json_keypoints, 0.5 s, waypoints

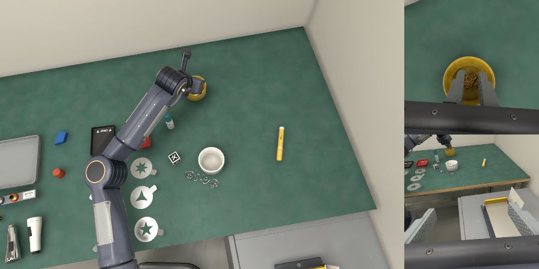R 444 -30 245, -4 93 -36, 100 6 4, 110. L 215 886 68, 21 52 -83, 92 -38 0, 20. Camera 294 357 880, -6 37 -93, 100 2 -5
{"right": {"points": [448.7, -142.3, 287.9, 378.9, -34.0, 242.8, 508.6, -26.6, 247.4]}, "left": {"points": [188.9, 823.4, 167.5, 233.0, 878.2, 68.2, 196.1, 893.5, 68.3]}}

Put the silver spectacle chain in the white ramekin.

{"right": {"points": [449.0, -142.8, 288.0, 379.3, -34.6, 242.9, 509.0, -27.0, 247.7]}, "left": {"points": [192.7, 743.4, 206.6, 250.6, 793.7, 108.2, 187.7, 819.8, 108.1]}}
